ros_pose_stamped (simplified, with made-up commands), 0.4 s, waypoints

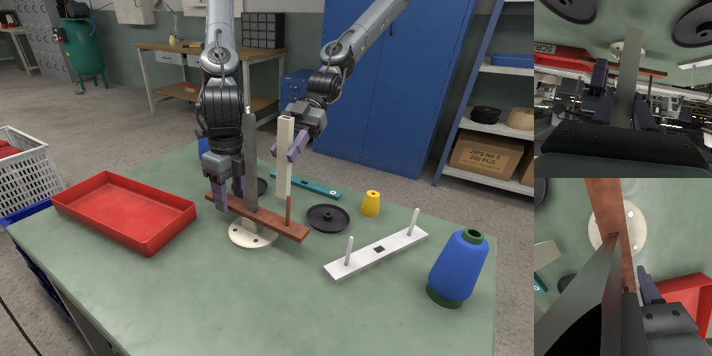R 412 -31 805, 0 0 -100, 99 -16 0, 49. L 309 49 889, 85 -14 -51, 16 99 -1, 32. Base. Camera 832 270 1171, -76 -38 -52, -45 90 -1
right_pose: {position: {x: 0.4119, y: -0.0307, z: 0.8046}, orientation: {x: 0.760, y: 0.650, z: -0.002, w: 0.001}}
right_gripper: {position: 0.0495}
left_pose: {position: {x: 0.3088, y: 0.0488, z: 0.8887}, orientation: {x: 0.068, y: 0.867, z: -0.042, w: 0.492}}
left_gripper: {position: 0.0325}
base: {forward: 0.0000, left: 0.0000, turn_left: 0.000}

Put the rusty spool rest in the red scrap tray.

right_pose: {position: {x: 0.4120, y: -0.0313, z: 0.8045}, orientation: {x: 0.761, y: 0.649, z: -0.002, w: 0.001}}
right_gripper: {position: 0.0257}
left_pose: {position: {x: 0.3084, y: 0.0481, z: 0.8595}, orientation: {x: 0.069, y: 0.868, z: -0.042, w: 0.490}}
left_gripper: {position: 0.0000}
base: {forward: 0.0000, left: -0.0001, turn_left: 0.000}
